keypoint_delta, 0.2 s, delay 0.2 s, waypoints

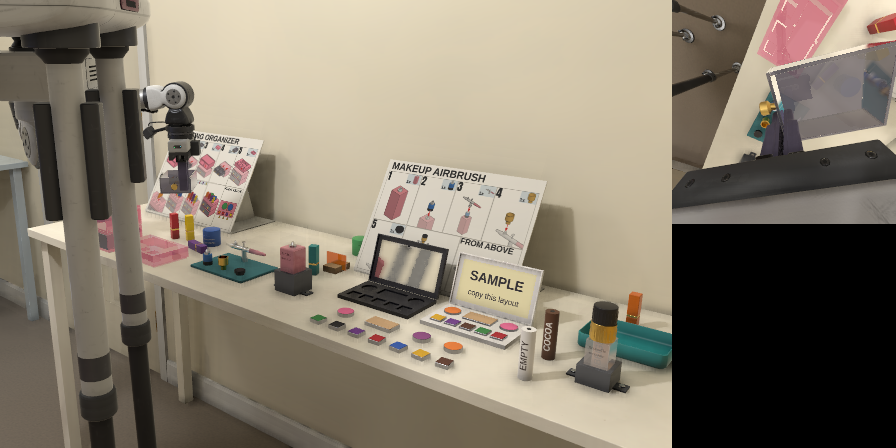R -381 358 1657, 1 100 0, -6 0 100, 3. Base. Camera 1364, 0 27 96, 100 -1 0

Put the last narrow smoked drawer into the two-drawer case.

R401490490494500505502500495 B500500500
